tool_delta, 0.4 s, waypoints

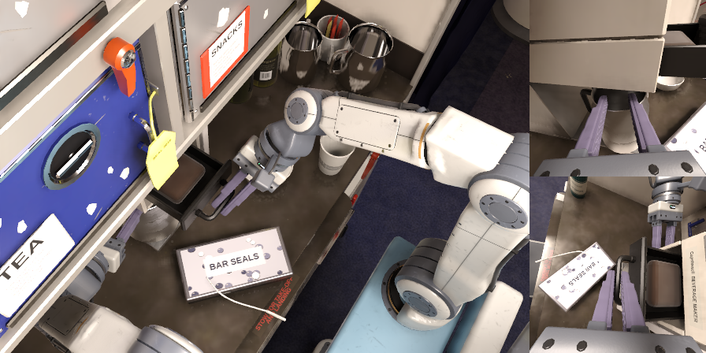R -20 842 371, -53 81 -25, -78 -34 52, 9. L -189 910 400, 30 34 89, 95 0 -32, 33. Camera 1081, 5 89 45, 100 -6 0

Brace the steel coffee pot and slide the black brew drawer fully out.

R509449484500500500491 L498501501500499500501
